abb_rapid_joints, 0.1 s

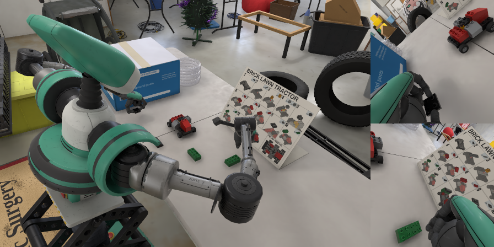R joints 94 63 -86 105 76 -51 14, 587 -202 842, -1 -1 -100, 85 52 -1, 0, tips 21 44 80, 17 47 124, 7 44 74, -10 40 66, -22 39 60. L joints 69 102 -79 134 52 -38 43, 431 334 788, 0 0 -100, -99 14 0, 16, tips 17 -25 107, 17 -67 108, 7 -44 63, -10 -41 56, -22 -42 51. Torso joints 172. Base. Camera -144 -707 1629, 52 60 -62, 76 -65 1
T_ROB_R: MoveAbsJ [94.1,62.7,-86.1,105.3,76.1,-51.3,14.1], vmax, fine, tool0;
T_ROB_R: g_MoveTo 0.0;
T_ROB_R: Set_thumb [20.7,44.1,80.2];
T_ROB_R: Set_index [17.3,47.1,124.3];
T_ROB_R: Set_middle [6.6,44.0,74.4];
T_ROB_R: Set_ring [-10.3,39.9,66.3];
T_ROB_R: Set_little [-22.2,38.9,60.0];
T_ROB_L: MoveAbsJ [69.4,102.3,-79.5,134.1,52.4,-37.9,43.3], vmax, fine, tool0;
T_ROB_L: g_MoveTo 15.7;
T_ROB_L: Set_thumb [17.2,-24.8,107.0];
T_ROB_L: Set_index [17.2,-66.9,107.7];
T_ROB_L: Set_middle [6.6,-44.2,63.0];
T_ROB_L: Set_ring [-10.2,-41.4,56.5];
T_ROB_L: Set_little [-21.7,-41.5,51.2];
Set_torso [171.9];
Set_base [0.0,0.0,0.0];

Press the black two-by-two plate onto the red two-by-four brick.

T_ROB_R: MoveAbsJ [94.0,62.6,-86.2,105.1,76.1,-51.3,14.0], vmax, fine, tool0;
T_ROB_R: g_MoveTo 0.1;
T_ROB_R: Set_thumb [20.7,44.3,79.9];
T_ROB_R: Set_index [17.2,48.5,124.6];
T_ROB_R: Set_middle [6.6,44.0,74.3];
T_ROB_R: Set_ring [-10.4,39.9,66.2];
T_ROB_R: Set_little [-22.0,38.5,60.2];
T_ROB_L: MoveAbsJ [72.1,101.6,-73.7,135.6,60.3,-44.4,40.2], vmax, fine, tool0;
T_ROB_L: g_MoveTo 0.6;
T_ROB_L: Set_thumb [17.2,-30.8,104.0];
T_ROB_L: Set_index [18.6,-59.0,105.3];
T_ROB_L: Set_middle [6.6,-44.4,62.8];
T_ROB_L: Set_ring [-10.2,-43.4,55.5];
T_ROB_L: Set_little [-21.2,-41.1,51.2];
Set_base [-0.1,0.0,0.0];
